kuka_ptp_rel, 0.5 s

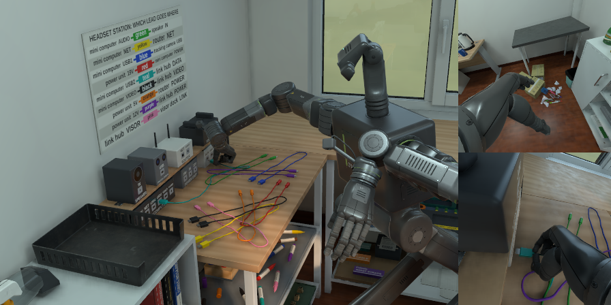R joints 102 91 -116 83 -119 87 -21, 302 -724 12, 24 -26 -93, -88 -46 -10, 0, tips 12 39 107, 19 52 109, 7 43 71, -10 40 62, -21 39 56. L joints 147 82 -109 140 -107 100 -62, 396 338 271, 35 -21 -91, -52 -85 0, 96, tips 15 12 123, 21 -106 124, 4 -106 125, -13 -107 122, -28 -104 102. Torso joints 189. Base. Camera 935 1231 907, -31 -87 -38, -93 35 -6

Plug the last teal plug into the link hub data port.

R: PTP_REL {A1 0.11, A2 -0.01, A3 0.40, A4 -0.12, A5 -0.04, A6 0.38, A7 -0.35}
R: GRIP(0.1)
